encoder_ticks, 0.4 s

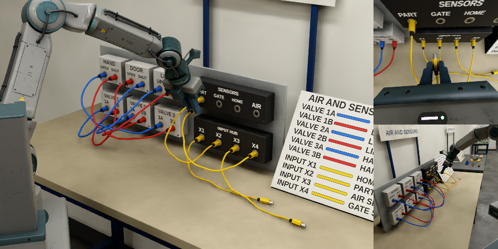R joints 31 24 -48 102 47 41 -55, 314 -525 216, 33 -38 -87, -75 -67 1, 14. Torso joints 474. Base. Camera -1398 -140 847, 91 -19 -36, -21 -98 -1
2396,2326,1504,3209,2587,2512,1427,14,474,0,0,2048

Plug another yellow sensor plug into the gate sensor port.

2437,2421,1522,3094,2612,2534,1490,0,474,0,0,2048
